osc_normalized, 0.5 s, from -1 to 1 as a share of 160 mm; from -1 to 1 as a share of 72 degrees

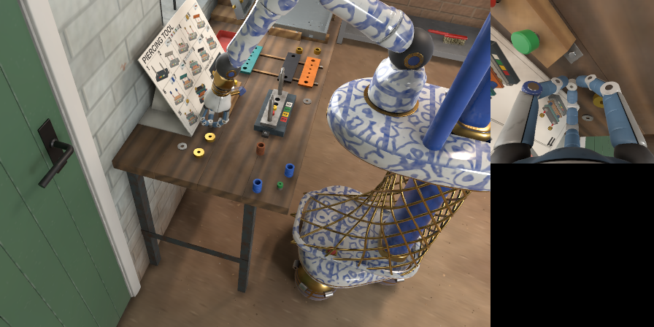R 592 91 785, 24 -4 -97, -33 94 -12, 15, tips 0 -16 147, 13 8 147, -13 8 147. Base. Camera 230 1047 1745, 16 -64 -75, -96 -29 5

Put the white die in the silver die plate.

[-0.147, -0.019, 0.219, 0.010, 0.002, -0.107, 1.00, 0.000, 0.037, -0.018, -0.053, -0.031, -0.033, 0.038, -0.025, -0.030, 0.000, 0.000, 0.000]
